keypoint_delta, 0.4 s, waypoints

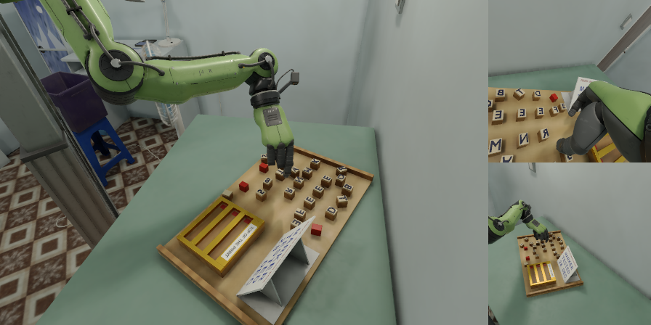R 52 424 487, 3 100 -5, 18 -5 -98, 29, tips 15 16 125, 15 77 125, 6 44 75, -10 40 66. Base. Camera 1361, -5 64 76, 100 8 0

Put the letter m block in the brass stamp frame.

R545494526482496515486504516t500500500i500500500m500500500r500500501
